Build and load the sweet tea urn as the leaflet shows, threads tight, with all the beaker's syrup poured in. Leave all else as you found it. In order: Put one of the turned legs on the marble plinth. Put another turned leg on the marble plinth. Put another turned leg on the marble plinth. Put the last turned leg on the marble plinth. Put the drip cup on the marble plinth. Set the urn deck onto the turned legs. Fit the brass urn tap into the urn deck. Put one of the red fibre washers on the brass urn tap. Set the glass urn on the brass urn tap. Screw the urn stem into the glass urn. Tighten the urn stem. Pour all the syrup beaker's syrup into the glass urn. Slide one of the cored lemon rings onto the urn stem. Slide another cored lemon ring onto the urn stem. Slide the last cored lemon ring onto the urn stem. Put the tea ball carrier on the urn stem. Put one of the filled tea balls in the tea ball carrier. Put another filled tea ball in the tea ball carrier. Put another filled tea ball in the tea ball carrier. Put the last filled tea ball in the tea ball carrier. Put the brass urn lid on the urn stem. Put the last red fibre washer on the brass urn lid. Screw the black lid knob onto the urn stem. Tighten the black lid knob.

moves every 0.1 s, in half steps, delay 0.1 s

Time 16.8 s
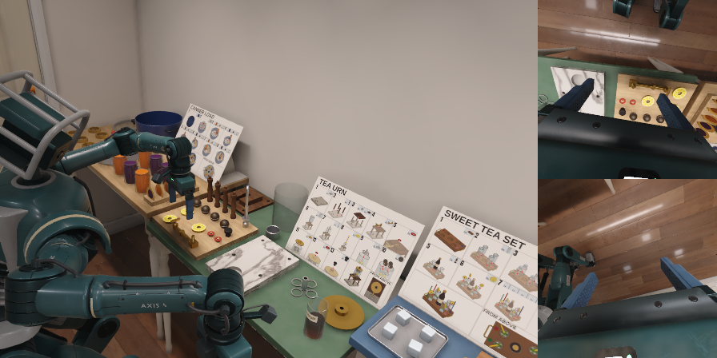C527 R487670371499600499561500421110e413619369 L439673524500600500440500580110e384637573

hold
R500496500 L500496500
R500482500e500482500 L500482500e500482500
R500466500e500464500 L500466500e500466500
R500454500e500456500 L500454500e500454500
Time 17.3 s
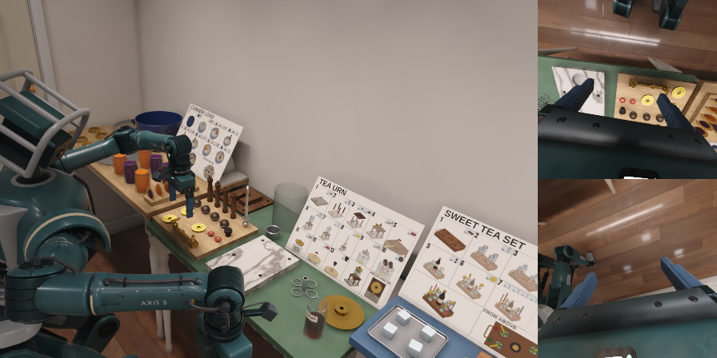C527 R487666371499600499561500421110e413615369 L439669524500600500440500580110e384633573

R500448500e501456502 L500448500e499452498
R500452500e501458502 L500450500e499456498
R500460500e500462500 L500460500e500462500
R500462500e500462500 L500464500e500462500
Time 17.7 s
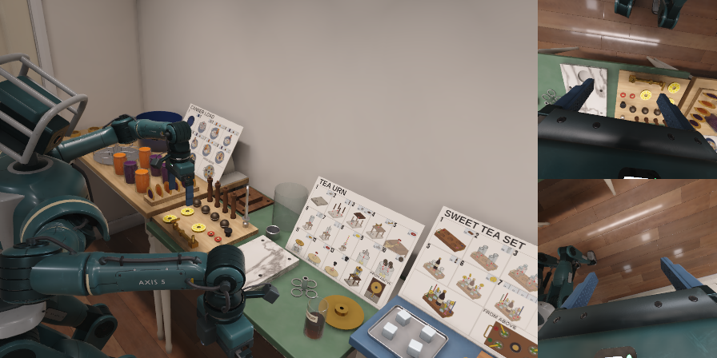C527 R487657371499600499561500421110e413608370 L439659524500600500440500580110e384625572

R500464500e500462500 L500464500e500462500
R500464500e500462500 L500464500e500464500
R500468500e499464498 L500468500e501466502
R500480500e499470498 L500480500e501474502
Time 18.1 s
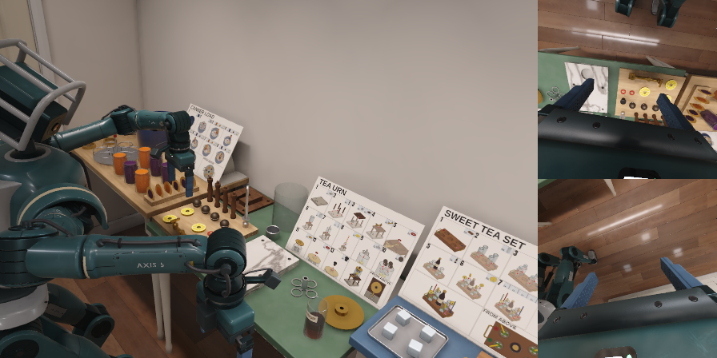C527 R487649371499600499561500421110e413600370 L439652524500600500440500580110e384617572

hold
hold
hold
hold
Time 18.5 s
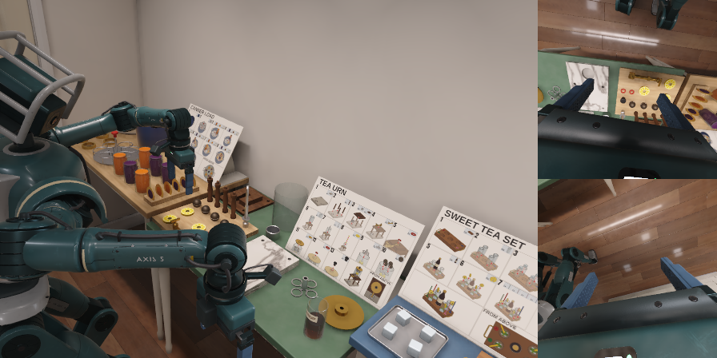C527 R487647371499600499561500421110e413596369 L439650524500600500440500580110e384614573

hold
R500500500
R500508506503500501500
R499518515505498502500e506516494
R499532528508496505500e511528490
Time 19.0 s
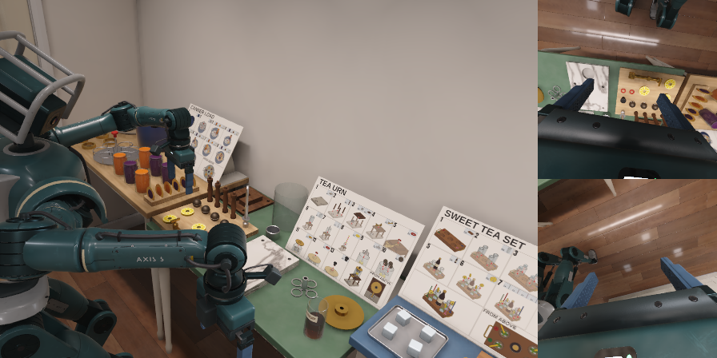C527 R487648372499600501561501421110e413598369 L439650524500600500440500580110e384614573

R500544542512496509500e517538489
R501552557514494510500e524548489
R501556572515490512500e531558491
R502554589517486511500e537560495
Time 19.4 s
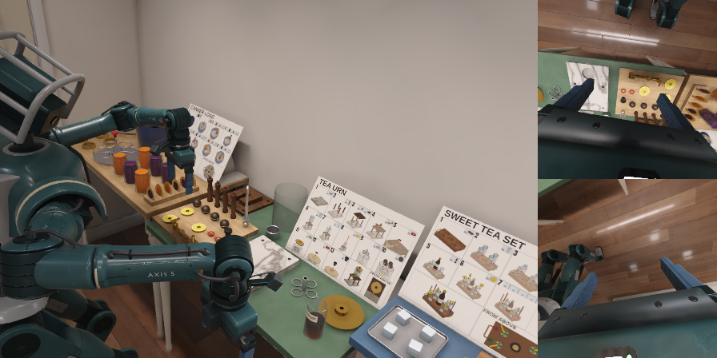C527 R487657380494599508563510423110e416604367 L439650524500600500440500580110e384614573

R503550607517482511500e543566501
R502542623515480512500e555566512
R502532635512476510500e566564523
R501520651509472507500e577558536
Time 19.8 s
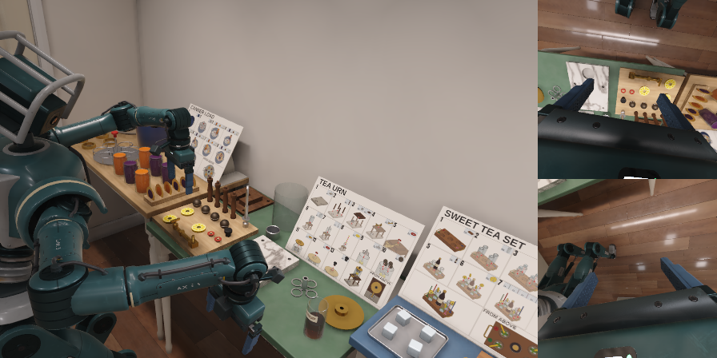C527 R488668406482597519572526435110e430622369 L439650524500600500440500580110e384614573

R498510660507470502500e583546548
R493502664504470499500e582534562
R488492660501472496500e582520573 Le498498501
R481480654497474492500e577506578
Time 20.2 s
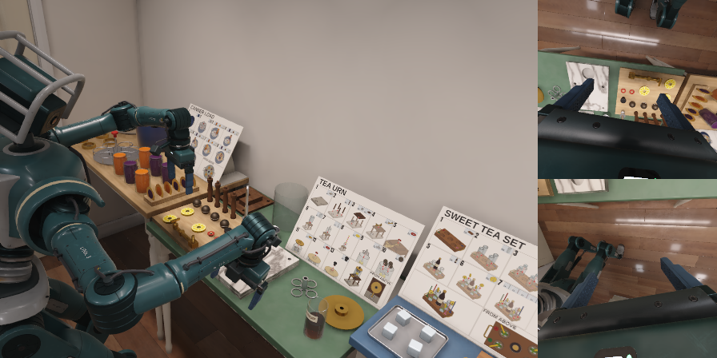C527 R487670440477596517584529454110e448629382 L439650524500600500440500580110e384614573

R475470641494474489500e569490584 Le498498501
R466468629493474486500e559476585
R465464615491476482500e549470582
R464466600491480482500e539466577
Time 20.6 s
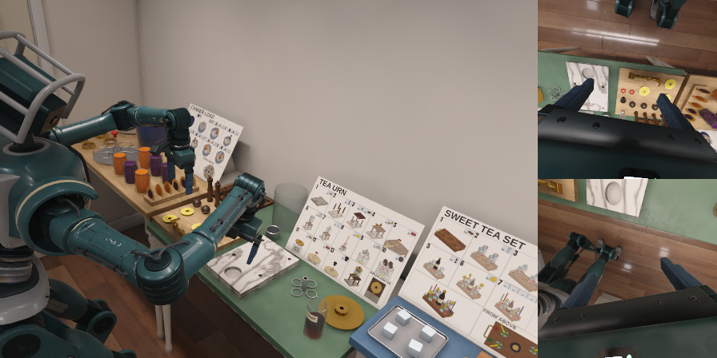C527 R481664469483598508593519470110e461625401 L439650524500600500440500580110e384613573

R463474586494484483500e528462573
R466480572495488485500e521466563
R471488560495492487500e515474554
R475494549497494491500e511478547
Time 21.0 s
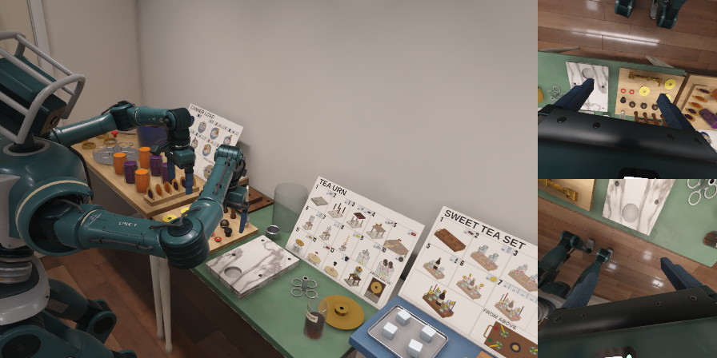C527 R474659487495600501598505480110e466618415 L439650524500600500440500580110e384613573

R481498537500496494500e505482532
R487498524501498496500
R493500511
R498500505
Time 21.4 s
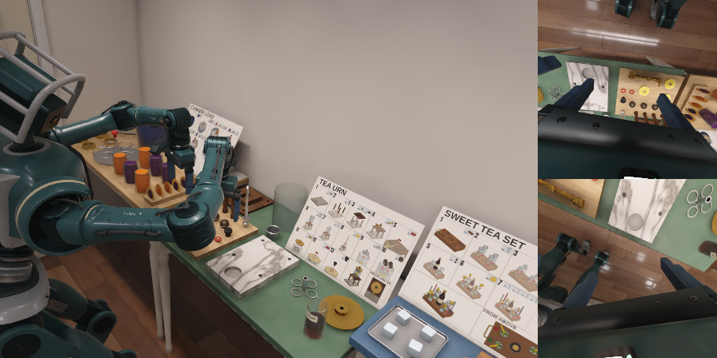C527 R470658493500600500598500482110e467615420 L439650524500600500440500580110e384613573

R501500502500500500500
R500500500
hold
hold
B502497499
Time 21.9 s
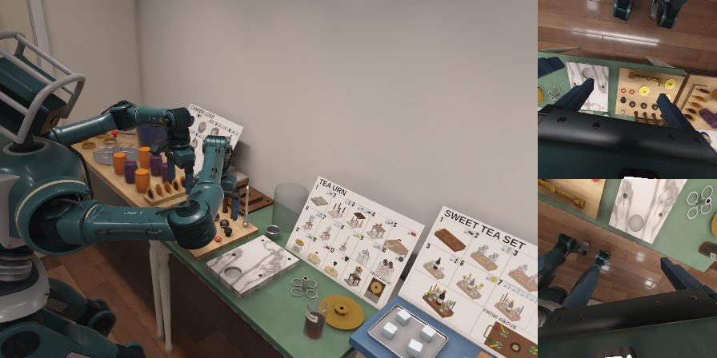C527 R470658494500600500598500482110e467615420 L439650524500600500440500580110e384613573

B506492498
B510488498
B513484497
B516480496
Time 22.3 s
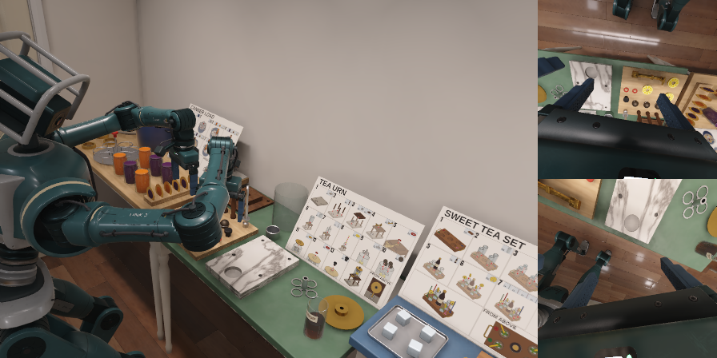C527 R475658492500600500598500482110e470615419 L444650523500600500440500580110e388613572

B518476494
B521473494
B523470493
B526467493
